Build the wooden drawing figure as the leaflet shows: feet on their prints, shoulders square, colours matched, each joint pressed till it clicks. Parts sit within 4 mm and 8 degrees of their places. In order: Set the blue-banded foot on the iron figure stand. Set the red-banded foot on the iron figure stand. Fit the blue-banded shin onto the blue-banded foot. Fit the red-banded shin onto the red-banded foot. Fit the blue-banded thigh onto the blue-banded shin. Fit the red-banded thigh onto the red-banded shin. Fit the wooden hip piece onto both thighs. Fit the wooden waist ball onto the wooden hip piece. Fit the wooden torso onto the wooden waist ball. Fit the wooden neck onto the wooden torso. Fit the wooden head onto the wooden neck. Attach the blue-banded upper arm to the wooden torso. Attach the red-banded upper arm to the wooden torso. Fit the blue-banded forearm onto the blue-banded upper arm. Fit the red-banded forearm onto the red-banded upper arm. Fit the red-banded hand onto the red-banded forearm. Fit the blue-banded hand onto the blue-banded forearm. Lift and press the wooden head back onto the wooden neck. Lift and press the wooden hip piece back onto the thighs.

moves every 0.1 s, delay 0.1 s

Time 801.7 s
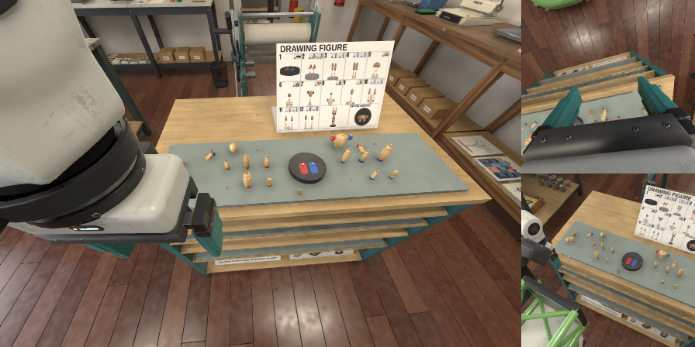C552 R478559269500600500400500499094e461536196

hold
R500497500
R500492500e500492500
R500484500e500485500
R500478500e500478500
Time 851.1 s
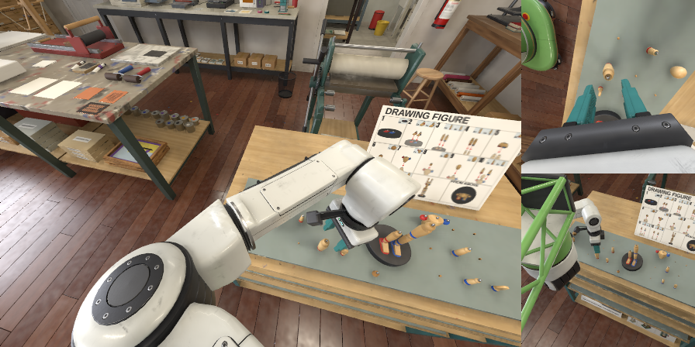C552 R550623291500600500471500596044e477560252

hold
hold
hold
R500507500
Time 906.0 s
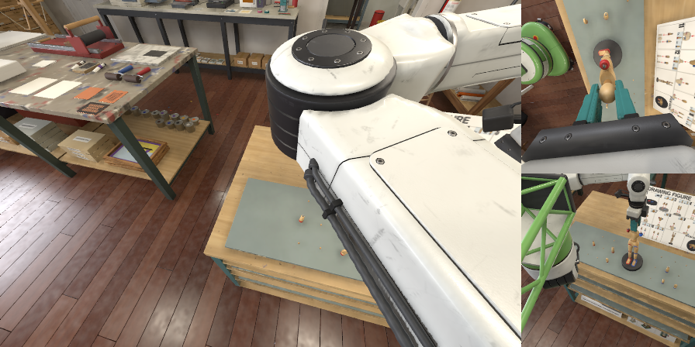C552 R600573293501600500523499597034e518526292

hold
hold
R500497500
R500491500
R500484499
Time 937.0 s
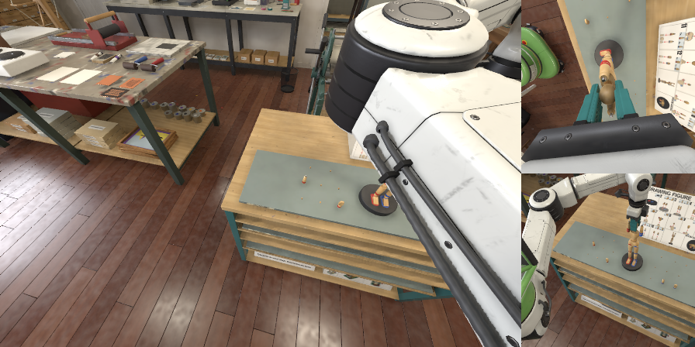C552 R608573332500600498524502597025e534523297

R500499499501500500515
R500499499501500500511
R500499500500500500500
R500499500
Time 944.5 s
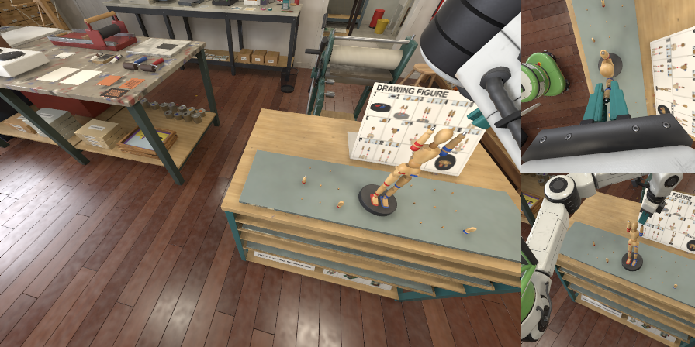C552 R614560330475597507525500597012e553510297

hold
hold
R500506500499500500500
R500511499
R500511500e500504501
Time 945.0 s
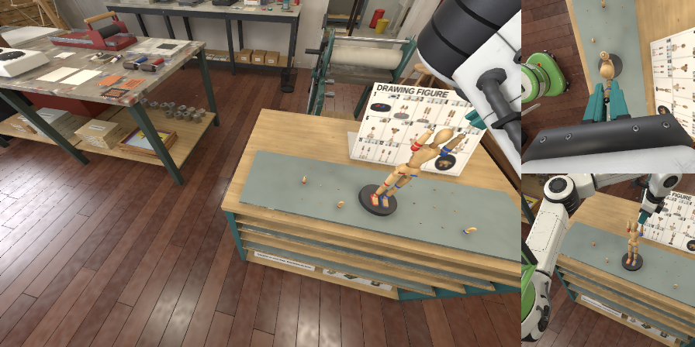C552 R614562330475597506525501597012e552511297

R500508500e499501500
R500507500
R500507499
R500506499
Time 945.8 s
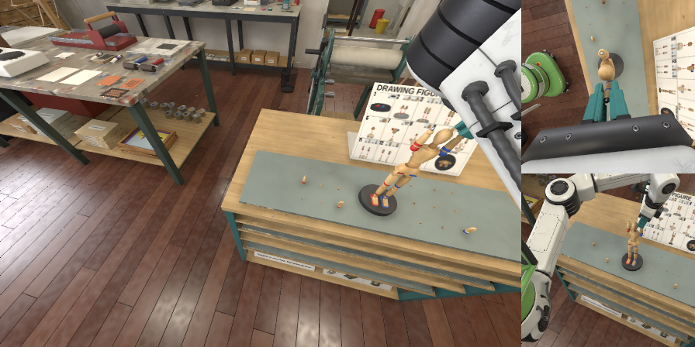C552 R614567330475597506525501597012e552513297

R500500500
R500499500
R500498499
hold
R500499500
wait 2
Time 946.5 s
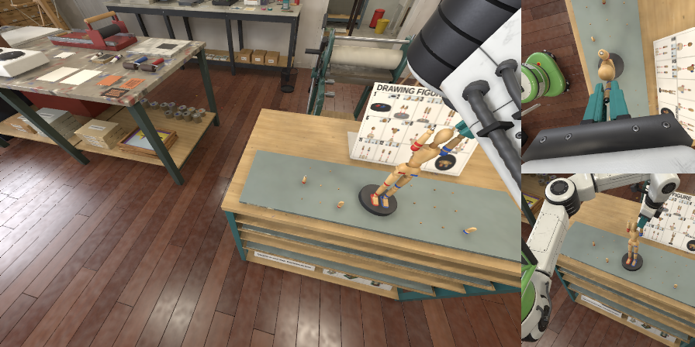C552 R614566330475597506525501597012e552513297

R500501500
R500502500
R500503500
R499505500
hold
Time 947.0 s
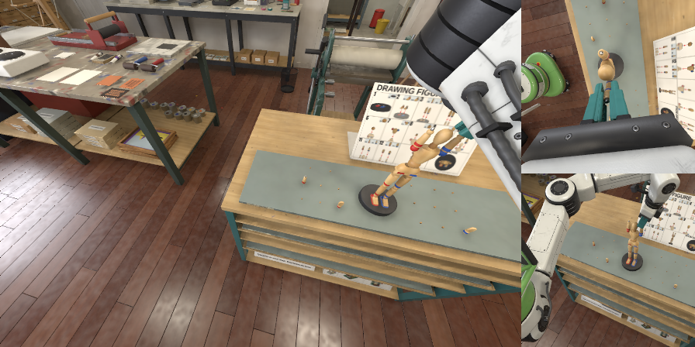C552 R614567330475597506525501597012e552513297

hold
R500501500
R500498500
hold
hold
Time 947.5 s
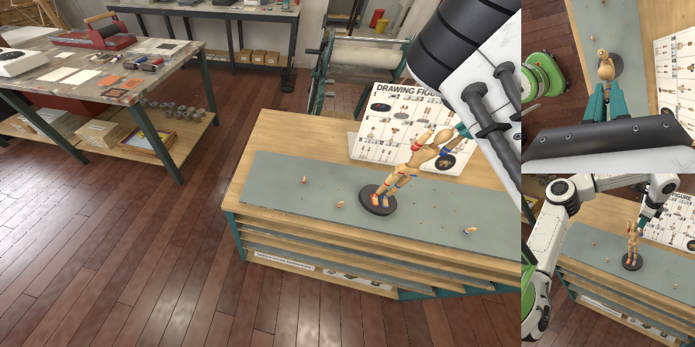C552 R614566330475597506525501597012e552513297

R500499499
hold
hold
R500498500
R500497500
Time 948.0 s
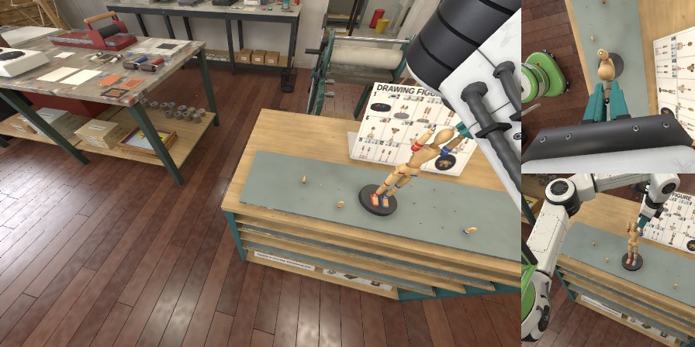C552 R614566330475597506525501597012e552513297

hold
hold
hold
R500502500
R500504500
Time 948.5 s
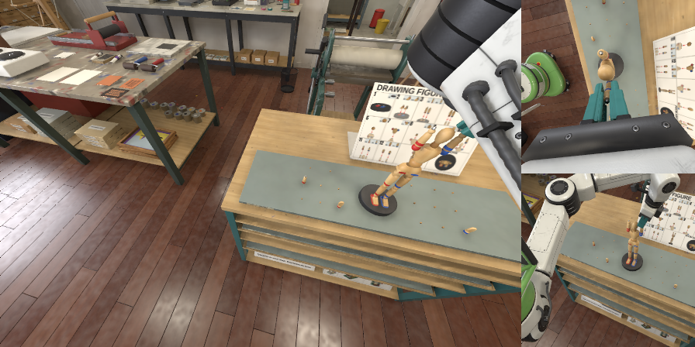C552 R614566330475597506525501597012e552513297

hold
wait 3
R500501500500500500522
hold
hold
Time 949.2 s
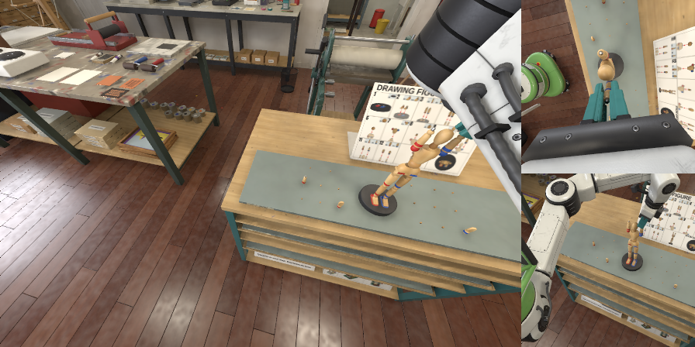C552 R614567330475597506525501597012e552513297

hold
R500499499
hold
R500498500
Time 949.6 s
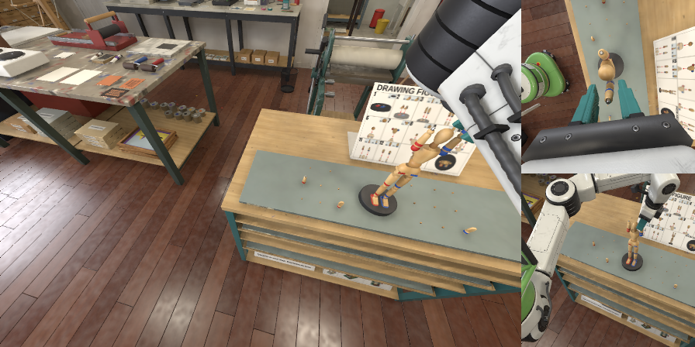C552 R614567330475597506525501597034e552513297

R500492500
R500484500
R499476500e502485497
R497474500500499500500e500483496
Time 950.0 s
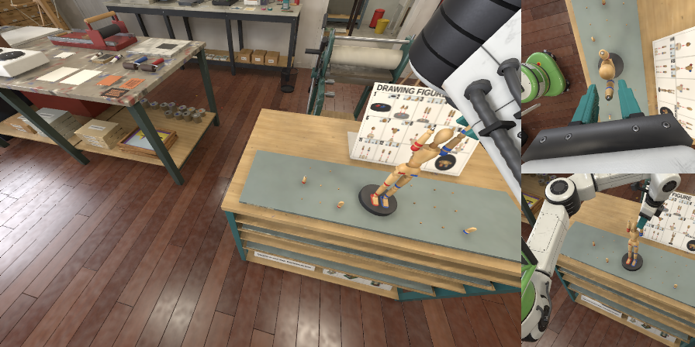C552 R614563330475597506525501597034e552510297

R490482502
R480494504499498499500
R468506507499496498500
R460514510500495497500
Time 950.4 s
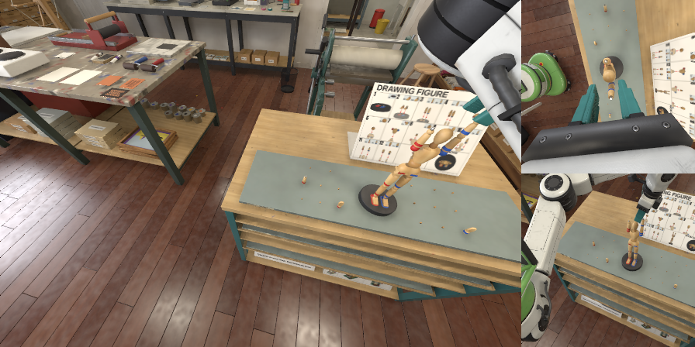C552 R608557331476597505523501597034e545508296

R457522511500494497500e459512497
R457527511499492496500e459514495
R461532510499491496500
R464537511500491495500
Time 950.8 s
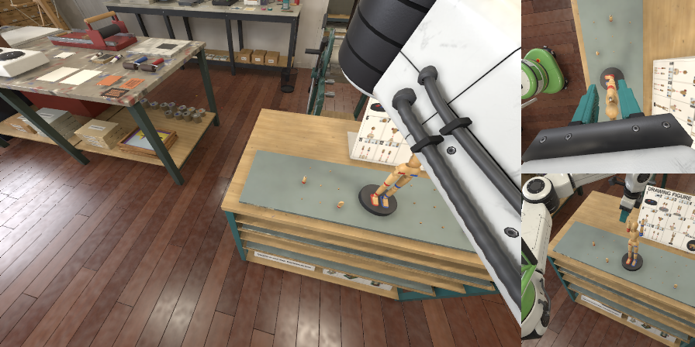C552 R590567336480598502512501599034e528515294

R469541510500490495500
R470542510500489495500e474526494
R471542510500489495500e475524492
R471542510501490494500
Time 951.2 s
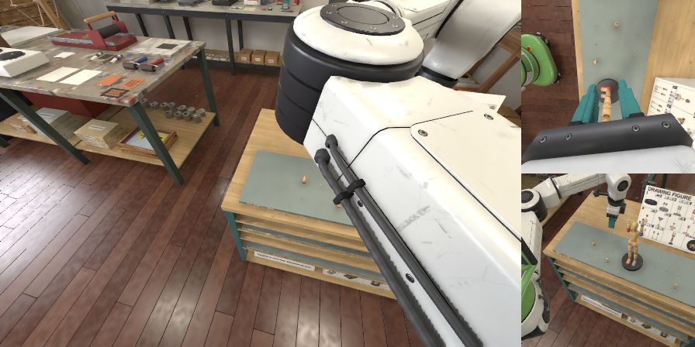C552 R577584341487599499497500600034e516526291

R470542511501490494500
R469541511501491495500
R468540512501492496500
R468540512501493497500e486523490
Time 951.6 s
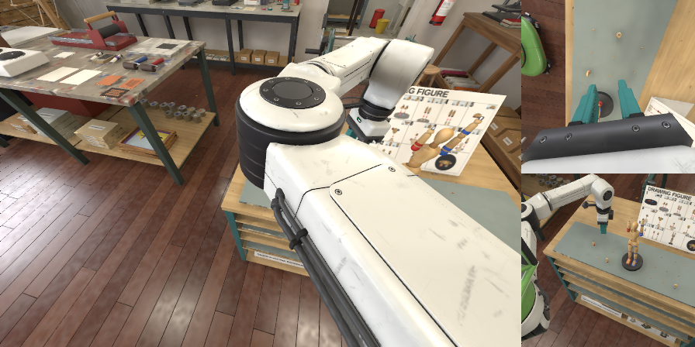C552 R564602345496600499483500599034e508539287

R468540511501494497500e488520491
R469540510501495498500
R473540509501496498500
R479539508
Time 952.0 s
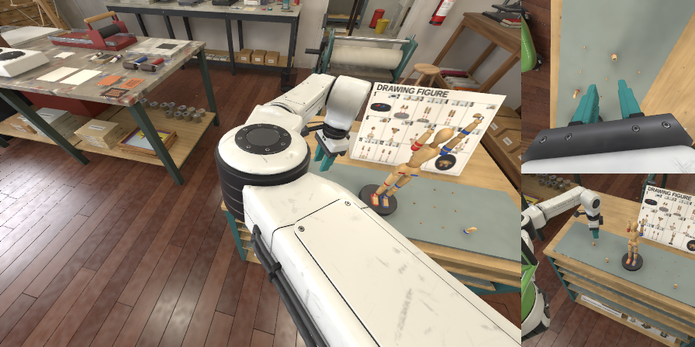C552 R550620350500600499475500597034e504548283

R487532505
R495523502
R499511500
hold
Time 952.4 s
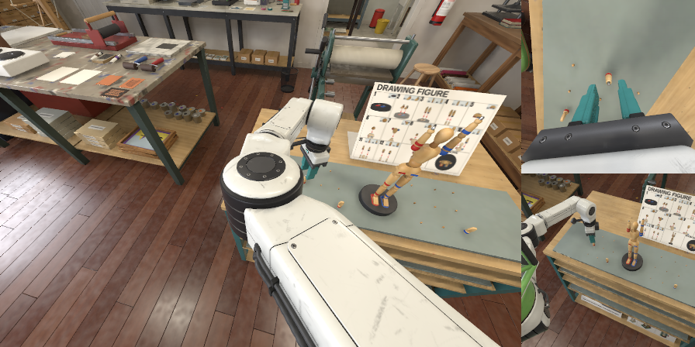C552 R546632352500600500474500597034e505554283

R500499500
hold
R500501500
R500506500
R500512500
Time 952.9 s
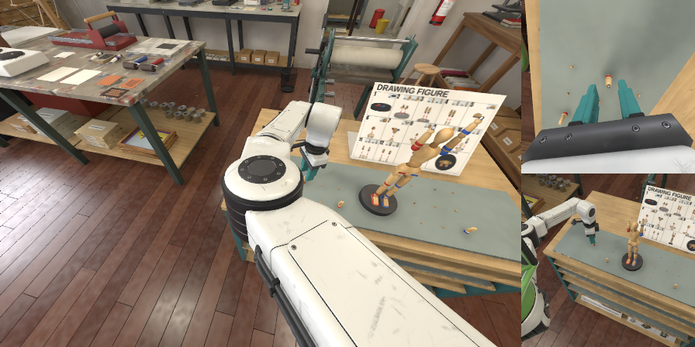C552 R546633352500600500474500597034e505555282

R500517500e505506501
R500519500
R500518500
R500515500
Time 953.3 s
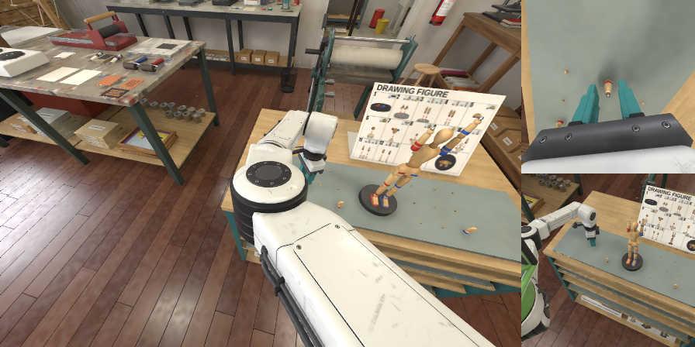C552 R546641352500600500474500597034e507559283

R500510500
R501507500
R500504500
hold
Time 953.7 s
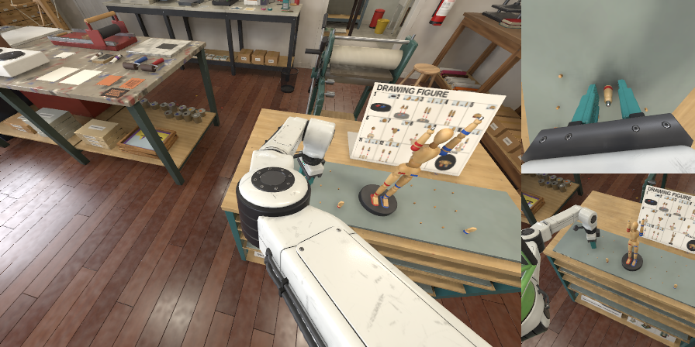C552 R546645352500600500474500597034e509561283

hold
hold
R500499499500500500466
hold
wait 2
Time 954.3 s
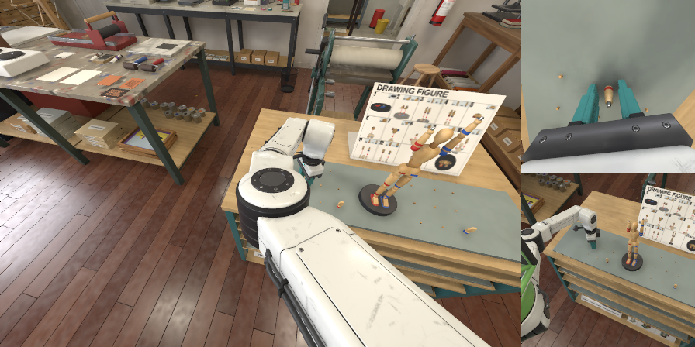C552 R546645352500600500474500597027e508561282

hold
hold
hold
hold
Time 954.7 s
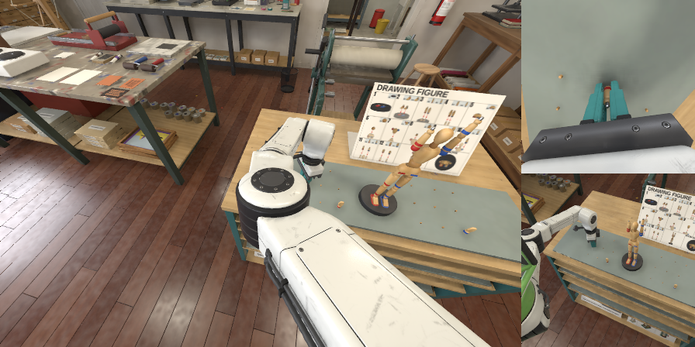C552 R546645352500600500474500597012e508561282

R500495500
R501488500
R503476499
R508465497500501500500e493480503
R514458495500503500500e494475504
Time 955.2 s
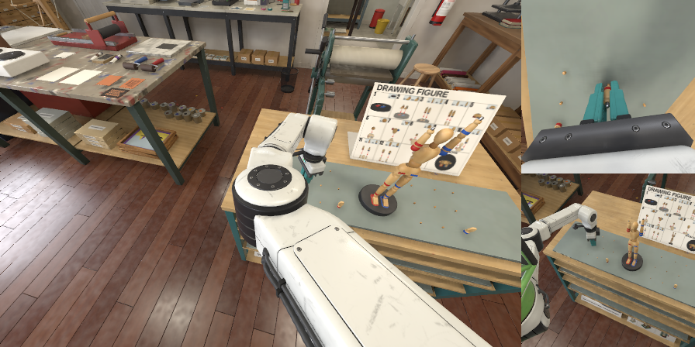C552 R547638352500600500474500597012e506556283

R521455493499506500500e497473505
R526454491499507500500e500477505
R529454490500508500500e502476506
R530454490500509500500
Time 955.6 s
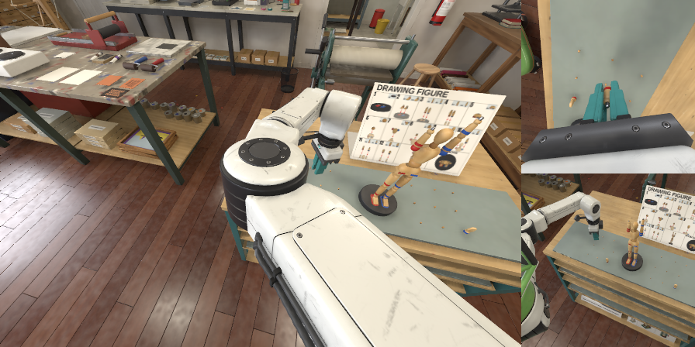C552 R556619349500600500482500598012e505545285

R529455490499510500500
R528454490499511500500
R526453491500511500500
R526452491500511500500
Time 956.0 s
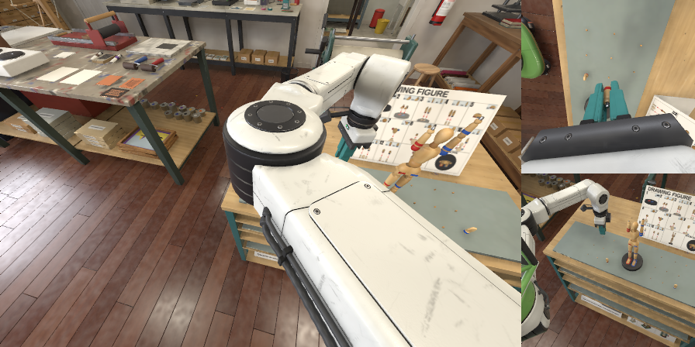C552 R568599344500600500498500600012e509535288

R525452491500511500500e512470506
R526453491499511500500e516470507
R527454491499510500500e517474506
R531457490500509500500e521477507
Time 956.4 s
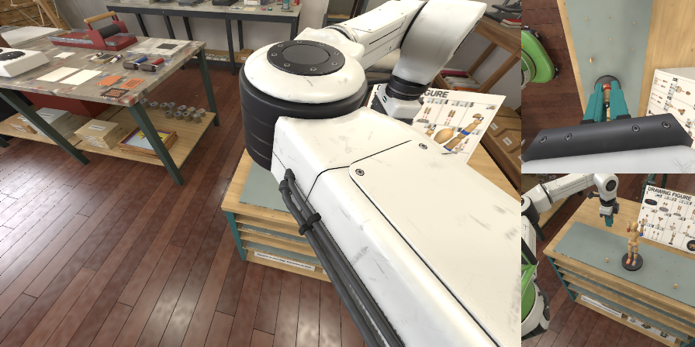C552 R579579341500600500514500599012e515524291

R535460488500508500500e524478507
R536467488500506500500e526481507
R535476490500504500500
R528485492500502500500
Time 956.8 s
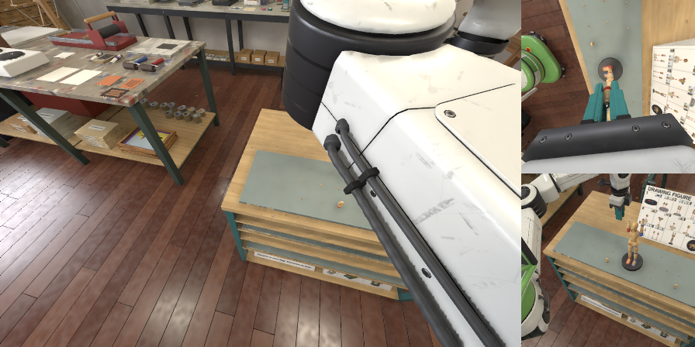C552 R593563336500600500524500597012e525515293

R519495495
R509501497
hold
hold
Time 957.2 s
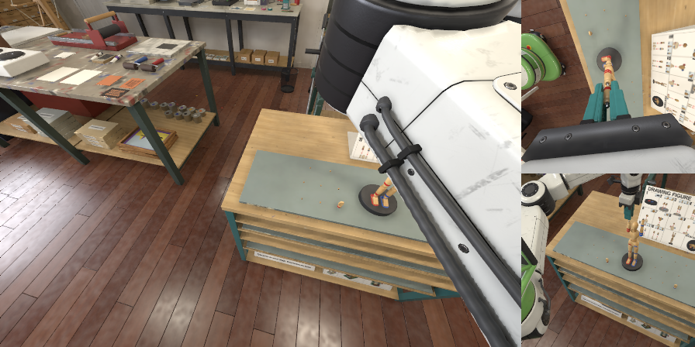C552 R600561334500600500525500597012e529515295

hold
R501505499
R501510499500501500500
R500511500
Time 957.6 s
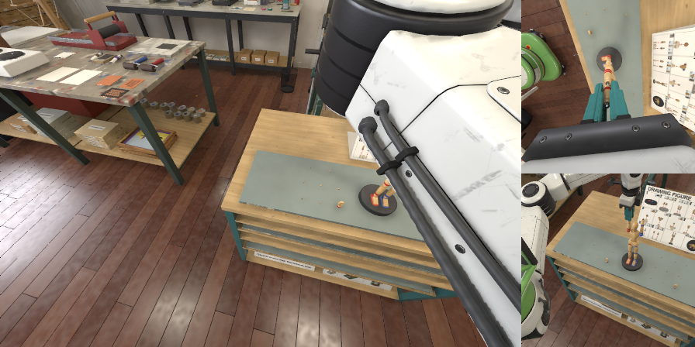C552 R601563334500600500526500597012e529517295

R500508500
R500507500
R500506500
R500506500
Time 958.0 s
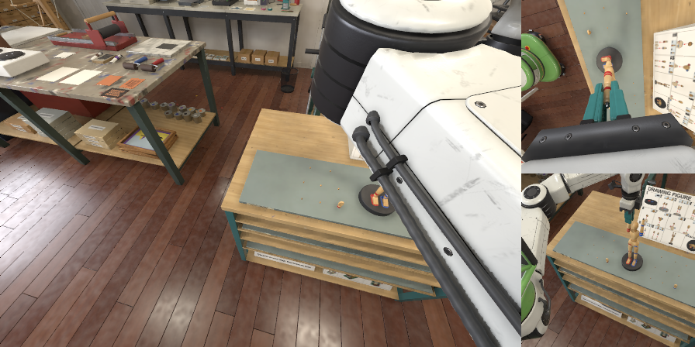C552 R601567334500600500526500597012e529519295

R500506499
R500505499
hold
hold
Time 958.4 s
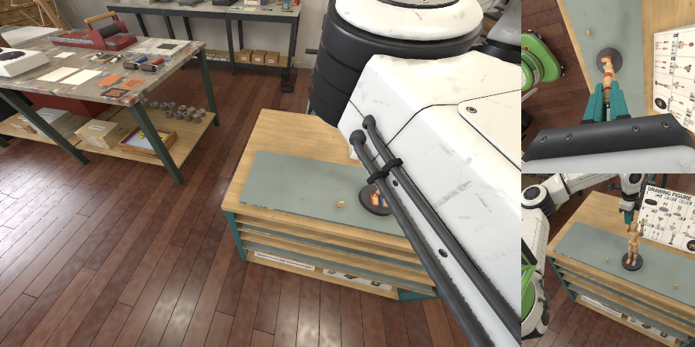C552 R601568334500600500526500597012e529519295

R500501500
R500498500
Re499496499
R501498499
hold
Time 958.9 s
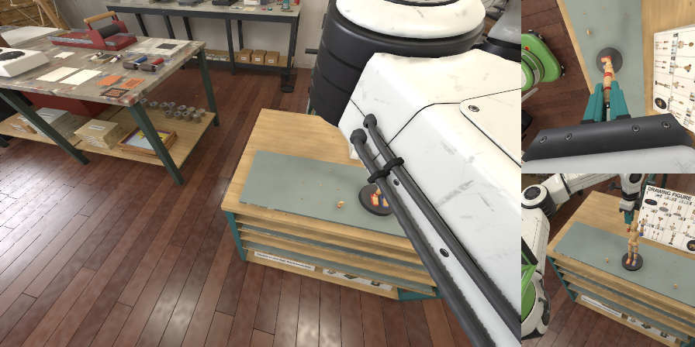C552 R600567334500600500526500597012e529518295

hold
R500499500500500500521
hold
hold
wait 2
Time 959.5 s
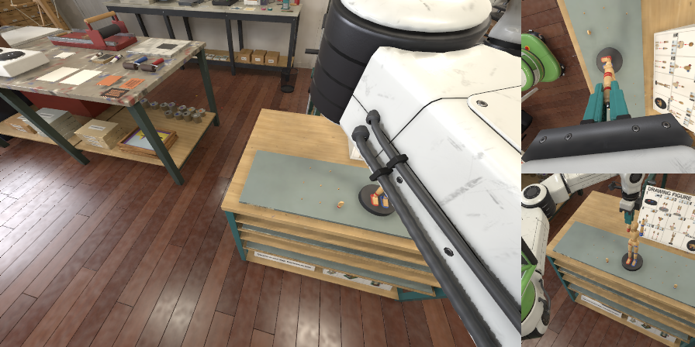C552 R601567334500600500526500597012e529518295

hold
hold
hold
R500498500
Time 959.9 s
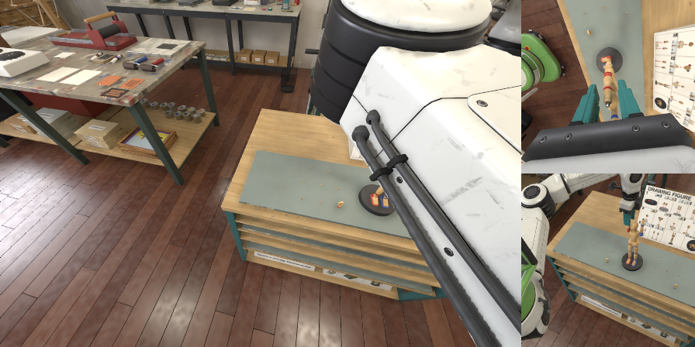C552 R601567334500600500526500597033e529518295

R500492500
R500483499
R499476499
R498474501
